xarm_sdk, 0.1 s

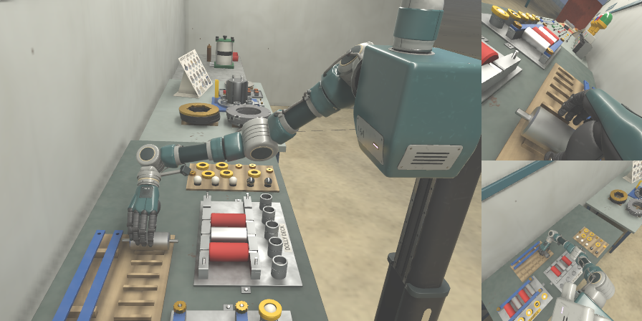R 575 -180 48, 0 26 -97, 3 97 26, 57, tips 15 11 124, 21 83 126, 4 83 125, -12 83 122, -27 85 109. Base. Camera 436 699 693, -10 -90 -42, -100 8 5
arm.set_servo_cartesian([574.7, -180.2, 48.0, 164.9, -0.2, 178.1])
arm.set_gripper_position(508)
arm.move_thumb(15.0, 10.5, 124.5)
arm.move_index(21.2, 83.1, 125.5)
arm.move_middle(3.8, 82.8, 125.2)
arm.move_ring(-12.3, 82.8, 121.7)
arm.move_little(-27.5, 85.3, 109.4)
base.move(0.0, 0.0, 0.0)

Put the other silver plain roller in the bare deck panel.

arm.set_servo_cartesian([575.4, -181.0, 39.6, 165.0, -0.1, 178.0])
arm.set_gripper_position(443)
arm.move_thumb(15.4, 18.8, 124.0)
arm.move_index(21.2, 79.3, 125.5)
arm.move_middle(3.8, 80.5, 125.2)
arm.move_ring(-12.4, 77.7, 121.7)
arm.move_little(-27.6, 79.6, 109.3)
